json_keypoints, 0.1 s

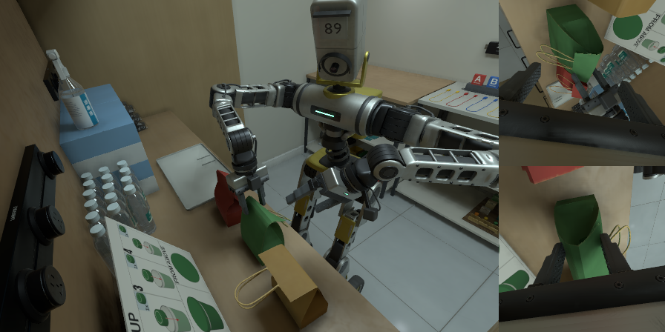R 477 21 1040, 2 17 -99, -99 15 0, 50. L 426 172 1110, 43 -61 -67, 74 -19 65, 110. Base. Camera 818 458 1574, -50 -65 -57, -74 66 -9
{"right": {"points": [474.1, 1.1, 1158.0, 511.5, 16.3, 1039.6, 441.8, 26.6, 1039.9]}, "left": {"points": [374.5, 245.0, 1190.5, 473.5, 159.3, 1152.3, 377.6, 184.5, 1068.3]}, "base": [0.0, 0.0, 0.000]}

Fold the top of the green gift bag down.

{"right": {"points": [479.4, 0.2, 1145.0, 511.8, 16.2, 1026.6, 452.0, 24.9, 1026.8]}, "left": {"points": [371.2, 263.4, 1212.4, 459.6, 178.8, 1152.0, 354.6, 216.5, 1085.3]}}
